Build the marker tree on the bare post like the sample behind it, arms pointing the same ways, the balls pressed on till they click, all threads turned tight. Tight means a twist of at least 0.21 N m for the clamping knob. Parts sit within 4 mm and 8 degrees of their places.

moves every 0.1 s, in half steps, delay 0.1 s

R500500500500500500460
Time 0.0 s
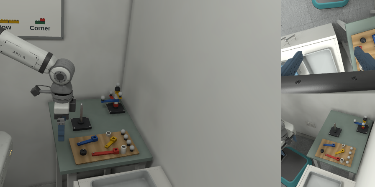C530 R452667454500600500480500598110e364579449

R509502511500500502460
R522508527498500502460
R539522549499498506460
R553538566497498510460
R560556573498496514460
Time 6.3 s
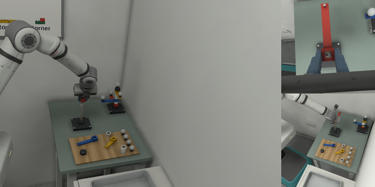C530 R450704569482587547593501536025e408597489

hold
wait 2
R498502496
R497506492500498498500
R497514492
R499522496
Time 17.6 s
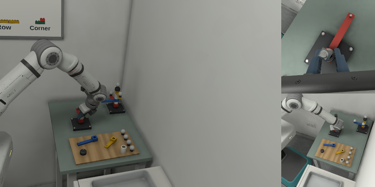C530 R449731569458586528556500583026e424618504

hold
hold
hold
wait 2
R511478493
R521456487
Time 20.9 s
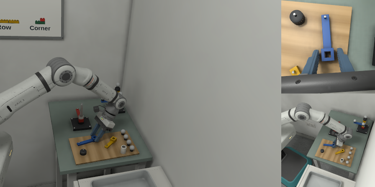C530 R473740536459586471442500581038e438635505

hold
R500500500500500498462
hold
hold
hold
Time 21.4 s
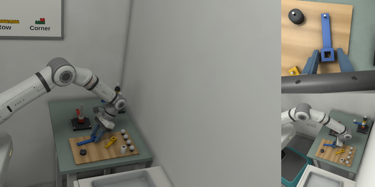C530 R472741536460587471442500581034e438635505

hold
hold
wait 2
R500478500
R498454502500502500500
R495424507500504500500
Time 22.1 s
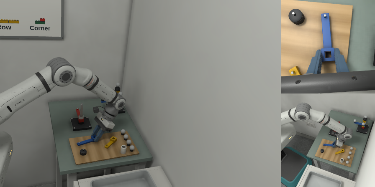C530 R473740536460587471442500582025e437635505

R488408516500508502500
R476398531500512502500
R464400547500516500500
R452410563500518500500
R443424574500518500500
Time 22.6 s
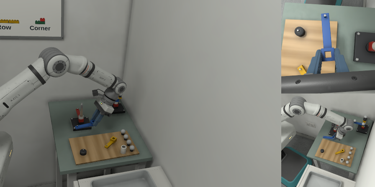C530 R468717542457587475449500586025e430623503

R440444580500516500500
R440460580500514500500
R447480569500512502500
R455494556500508502500
R469502542500506502500
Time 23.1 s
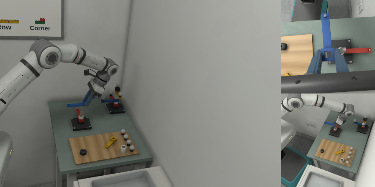C530 R453703561455587480461500592025e422619508

R480504529
R490502513
hold
hold
R500500500
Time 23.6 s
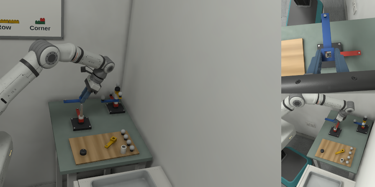C530 R448704567453586482464500593025e420621511

R500502500
R500508500
R500516500
R500524500
R500528500
R500530500
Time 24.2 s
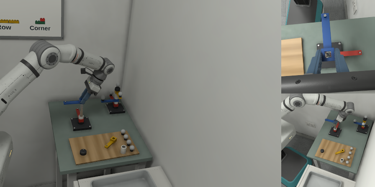C530 R448707568453587482464500593025e420622512

R500536500
R500550500
R500562500
R500562500
R500552500
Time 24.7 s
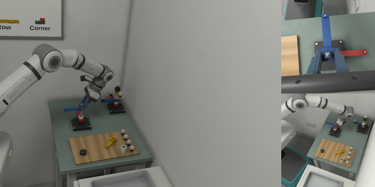C530 R449718568453586482463500593025e422627514

R500538500
R500526500
R500512498
R500504498
R500500500
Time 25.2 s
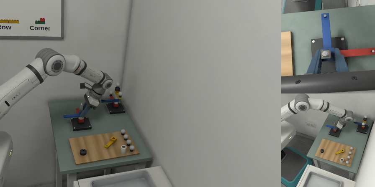C530 R449728567453586482463500593025e424631516

hold
R498500500500500500512
hold
hold
hold
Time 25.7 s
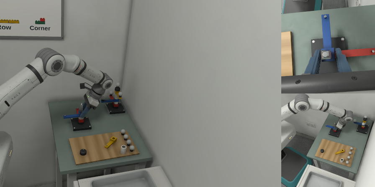C530 R448728567453587482464500593035e424631516

hold
hold
R513478504
R523456509
R530440510
R527434509500496500503
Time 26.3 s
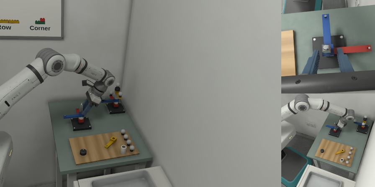C530 R451722569453587482464500593037e424631516

R522418501500490500500
R517408492500484500500
R523414479500482500500
R536432467500480500500
R552460453500476500500
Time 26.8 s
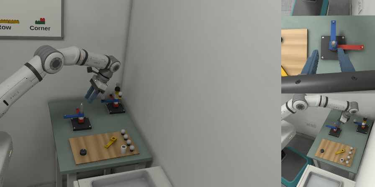C530 R458701566456587477453500588040e424627513

R567486439498472500500
R579514427498466500500
R588538418500462500500
R592552417500458500500
R590560418500458500500
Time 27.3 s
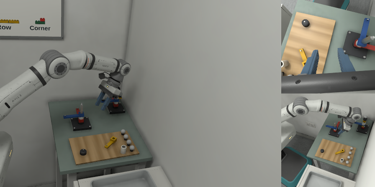C530 R477703549464587466430500572040e430629508

R589566422500458500500
R587568422500460498500
R583564427500464498500
R580558429500468498500
R571546438500476500500
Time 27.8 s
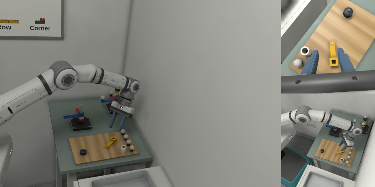C530 R499719529478587455410500544040e440638504

R558534450500482500500
R542522464500490498500
R529512474500494498500
R514504486
hold
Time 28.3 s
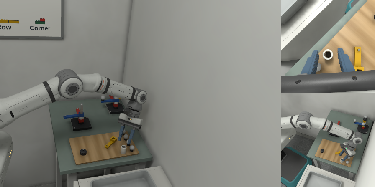C530 R511726518483587453406500533040e447644499

hold
hold
R500520502
R498542502
R498552502
R498546500
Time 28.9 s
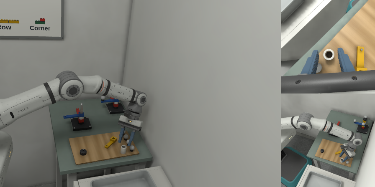C530 R512730519484587453406500533040e447647499

R500536500
R500526500
hold
hold
R500500500
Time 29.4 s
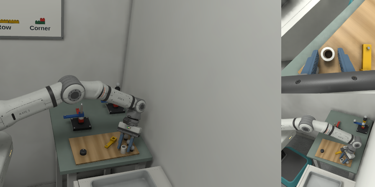C530 R511738519483587453406500533040e449651500

hold
R500500500500500500460
hold
hold
hold
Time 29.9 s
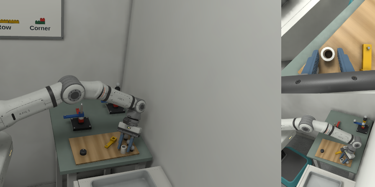C530 R511738519484587453406500533034e449652500

hold
hold
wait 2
R498476500
R494450503
R478426517
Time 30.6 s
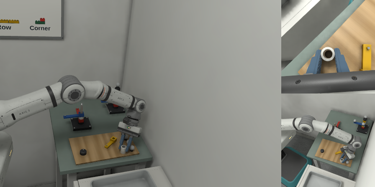C530 R511737519483587453406500533026e448651500

R456420532
R434418551
R419422561
R412432568
R406440571
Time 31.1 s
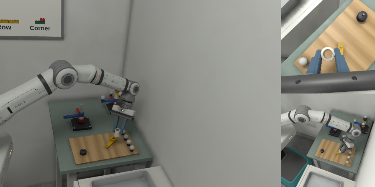C530 R499718528484587453406500533026e439635503

R405446573
R403450575
R401458575
R401462575
R403468575
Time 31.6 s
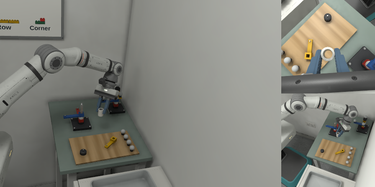C530 R475704547484587453406500533026e424624510

R407476573500500500500
R417490563
R434500551
R456510534
R474516517
